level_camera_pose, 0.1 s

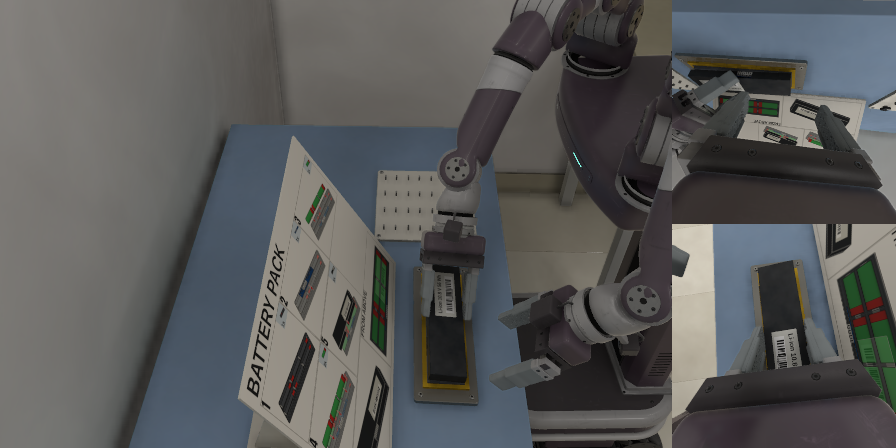R 143 850 664, -11 75 -66, -99 -10 7, 54. L 208 786 543, -62 76 19, -28 1 -96, 94. Camera 896, -3 70 71, 100 4 0
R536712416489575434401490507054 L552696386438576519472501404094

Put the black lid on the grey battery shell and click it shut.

R535713417495575434400500507041
